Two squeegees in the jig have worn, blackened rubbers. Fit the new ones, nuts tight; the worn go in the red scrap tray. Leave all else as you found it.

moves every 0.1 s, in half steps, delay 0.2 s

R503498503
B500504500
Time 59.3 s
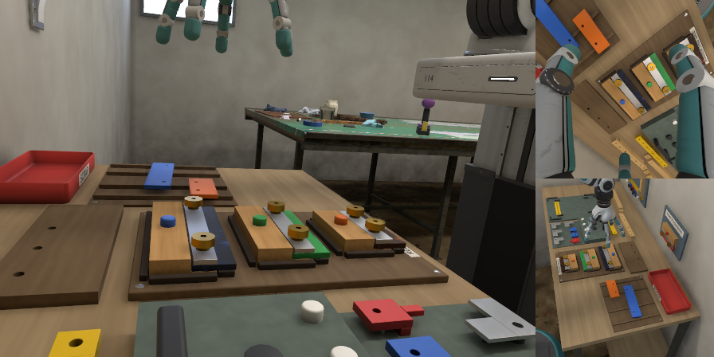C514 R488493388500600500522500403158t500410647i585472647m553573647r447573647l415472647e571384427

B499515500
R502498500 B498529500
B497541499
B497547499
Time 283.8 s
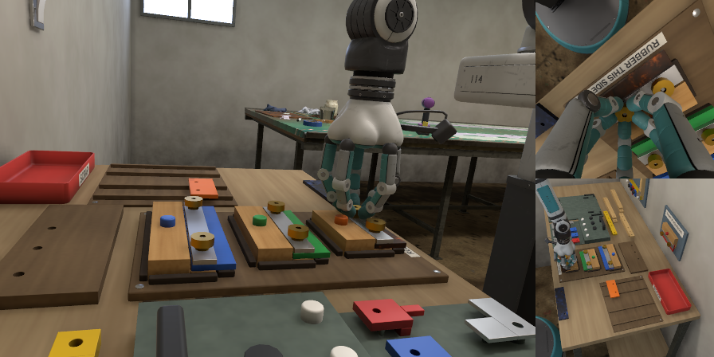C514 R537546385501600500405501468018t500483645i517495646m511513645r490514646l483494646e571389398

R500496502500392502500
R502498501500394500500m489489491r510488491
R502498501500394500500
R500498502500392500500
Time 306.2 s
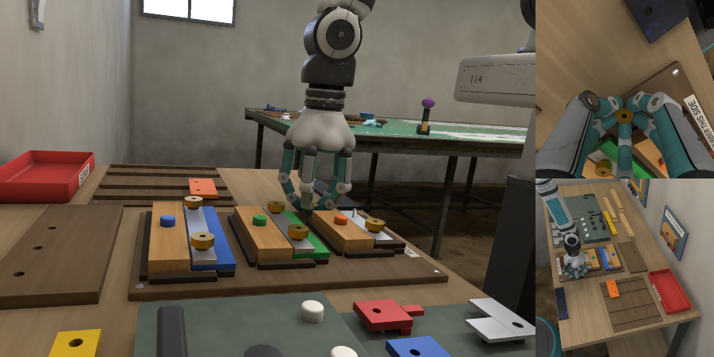C514 R524551400500600500524500403019t500482646i516495646m510514645r490515646l483494646e562394407

Rt500499500m501500500r500500499
Ri501500500m501500500r500500499l500500499
Rt500497500i503499500m502502500r499502500l498499500
Rt500493500i508498500m505506500r495506500l493498500
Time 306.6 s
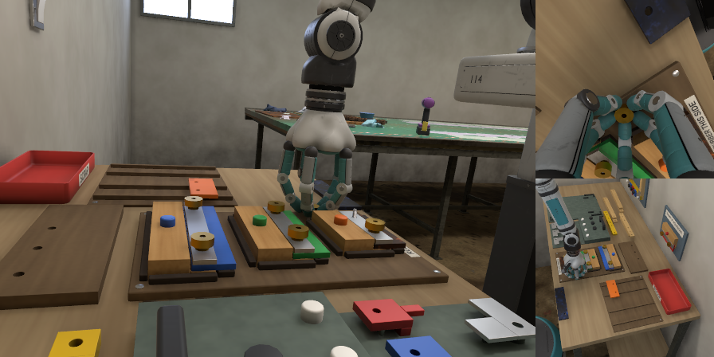C514 R524551400500600500524500403023t500480647i518494646m511515646r489516646l481494646e562394407

Rt500491499i508497500m505507500r494508500l491497500
Rt500494500m504506501r496506500l494498500
hold
Ri502499501
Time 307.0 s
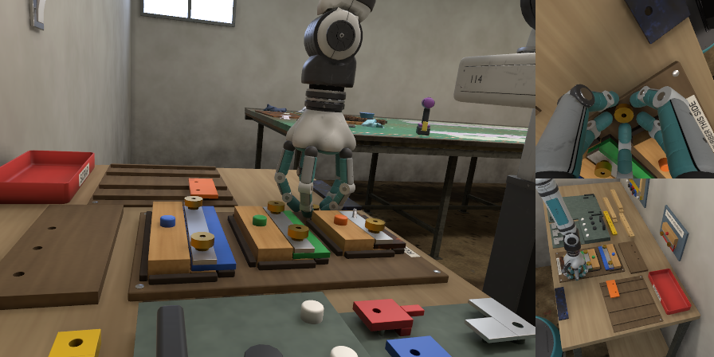C514 R524551400500600500524500403039t500472646i525492646m516521646r484523646l474491646e562394407

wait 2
R500488502
R500474502
R502464501
R502458501500504500500t500502500i498501500m499499500r500499500l500500501
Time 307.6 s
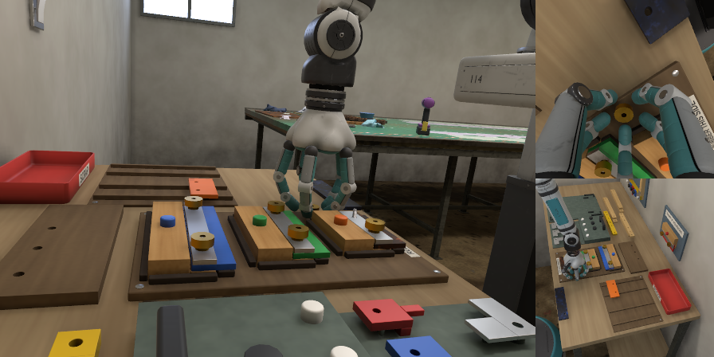C514 R524550400500600500524500403041t500471647i527491647m516523647r483524646l474491646e564393407

R502458500500526500500t500502499i496502498m498497499r501497499l502501499
R503464495500552500500t500506498i490503496m494492497r505492497l508503497
R510474489500576498500t500500501i499500500m500499500r499500500l501500500
R512484483500590498500t500503499i496501498m497496498r503497498l504501498
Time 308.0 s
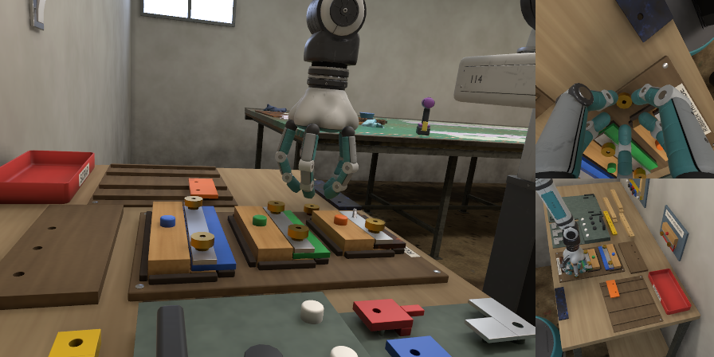C514 R524542400499600500511500401038t500473646i525492646m515521646r484522646l474492646e570387408

R513492478500596500500t500498501i505499502m503504502r498503502l497499502
R513496478500596500500
R515498478500598500500i504499502l497499502
R515498478498598500500
